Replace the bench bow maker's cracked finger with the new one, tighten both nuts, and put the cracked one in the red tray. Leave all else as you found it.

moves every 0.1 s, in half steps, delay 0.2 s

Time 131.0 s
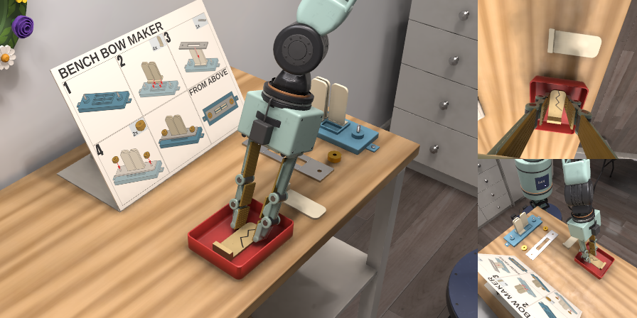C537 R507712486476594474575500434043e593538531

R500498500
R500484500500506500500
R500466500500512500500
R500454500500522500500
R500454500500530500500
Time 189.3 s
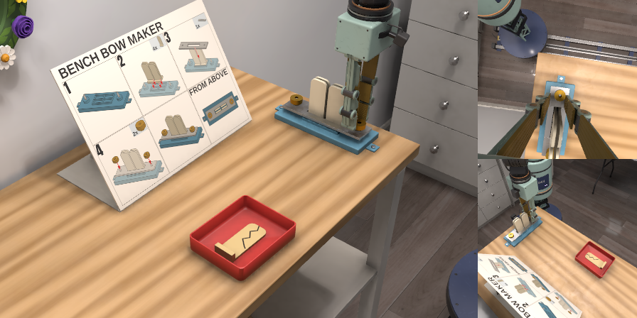C537 R565704566500600498436499423038e615512568

R564500458
R544500497
R494500542
R448500561
R436502542
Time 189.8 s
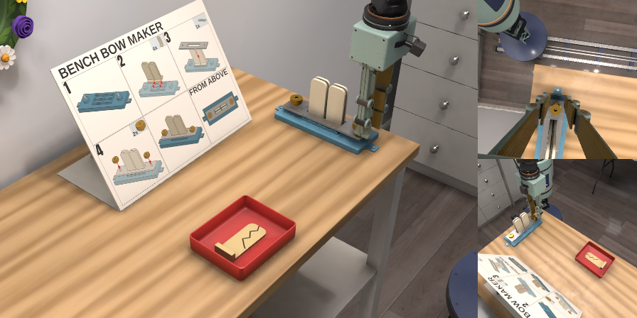C537 R573704559499600501436500423038e619510562

R458500504
R508500459
R552502441
R564500458
R544500498
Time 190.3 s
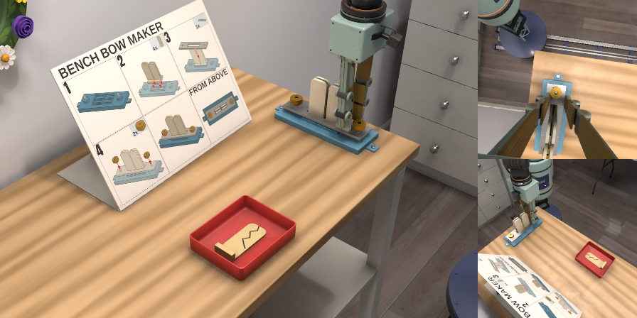C537 R565704563501600500436500423039e615513566

R494500542
R446500561
R436500542
R458500504
R508500459
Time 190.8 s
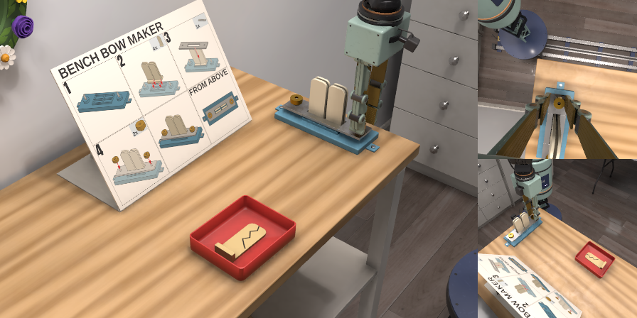C537 R568704564499600500436499423039e617511566

R554502439
R564500458
R542500498
R497500538
R460500552
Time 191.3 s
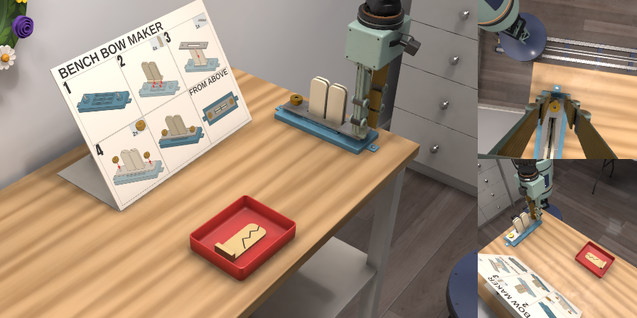C537 R573704558499600501436500423038e619510562

R449502533
R463502499
R492500482
R520500486
R524500494
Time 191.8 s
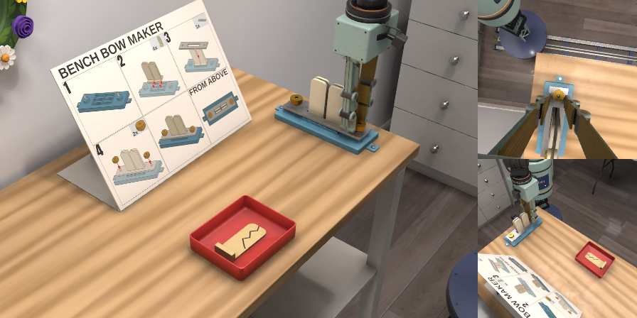C537 R565704564500600499436499423038e615513567

hold
hold
hold
R506500485
R513500474
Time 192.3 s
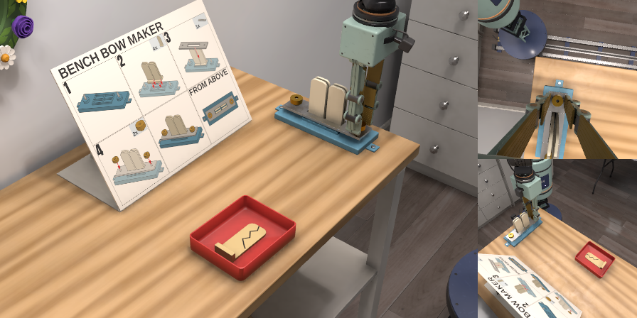C537 R569705562499600500436500423038e616512565

R519500488
R517500515
R492500533
R464500536
R460500521
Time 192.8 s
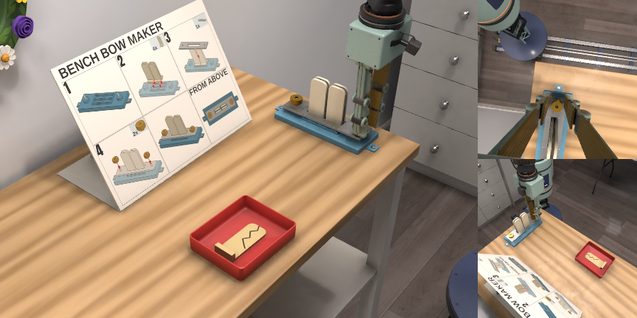C537 R572705561499600500436500423039e617511565

R475500492
R508500467
R536500462
R540500481
R525500508
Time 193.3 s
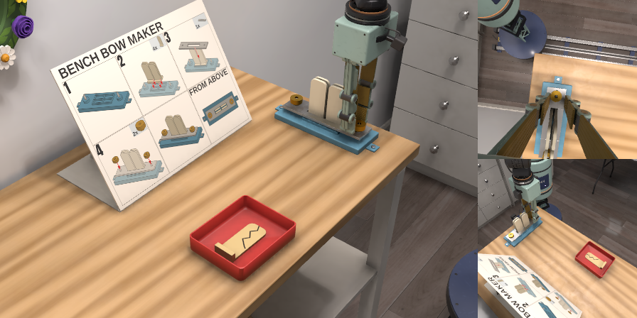C537 R567705561500600500436500423039e616512564

R492500533
R464500536
R460500521
R474500496
R500500484
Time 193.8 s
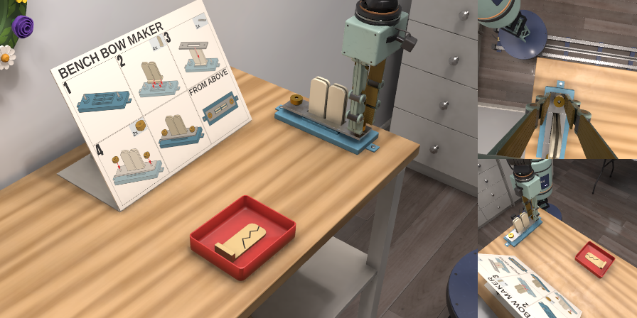C537 R568704564499600500436499423039e616512566

R522502487502494500500
R522500493500466502500
R509500498500436502500
R500500500500422500500
R500500500500418498500
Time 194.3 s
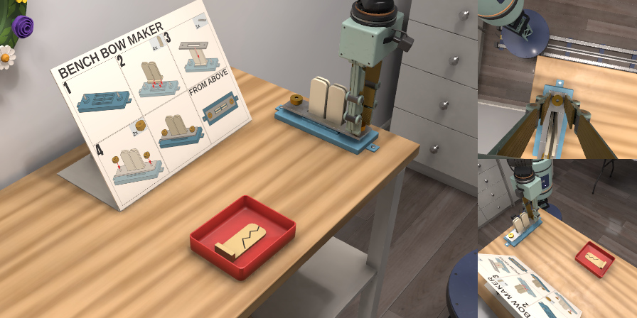C537 R569705562500600500444500417038e616512565

R500500500500420500500
R500500500500446500500
R500500500500478500500
hold
hold
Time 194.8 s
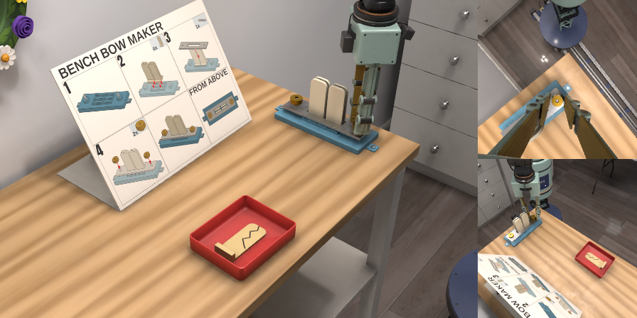C537 R569705562499600500508500400038e616512565

R500500500500504500462
R500500500500510500500
R500500500500532500500
R500500500500556500500
R500500500500568500500
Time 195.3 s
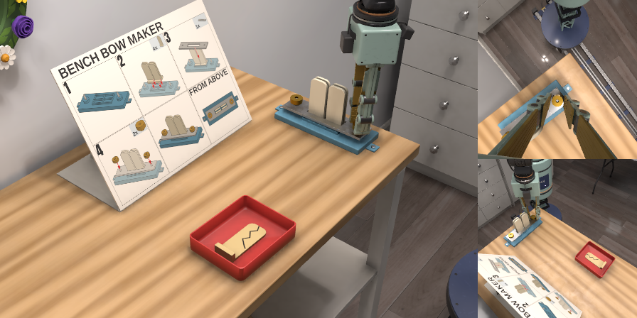C537 R569705562500600500506500400029e616512565

R500500500500570500500
R500500500500570500500
R500500500500568500500
R500500500500492500500
hold
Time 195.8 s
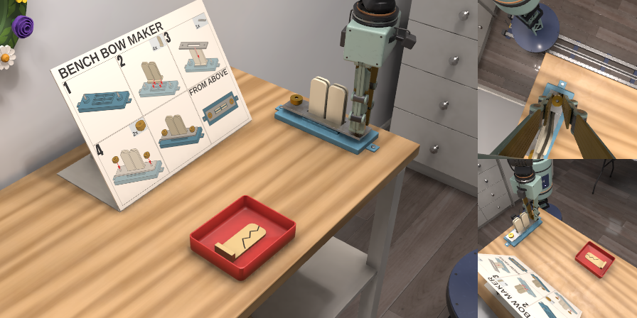C537 R569705562500600500451500413027e616512565

hold
hold
hold
R500500500500518500500
R500500500500534500500
